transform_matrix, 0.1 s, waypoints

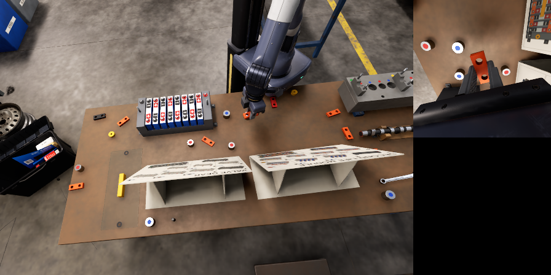R 217 -291 1002, 1 1 -100, 94 -33 1, 23. Base. Camera 526 -678 1756, -39 21 -90, 58 81 -7
matrix: 0.329 0.944 0.008 0.217 0.944 -0.329 0.006 -0.291 0.009 0.006 -1.000 1.002; gripper: 0.023
base: 0.000 0.000 0.000

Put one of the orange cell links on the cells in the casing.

matrix: 0.331 0.944 0.002 0.183 0.944 -0.331 0.002 -0.335 0.003 0.001 -1.000 1.002; gripper: 0.000
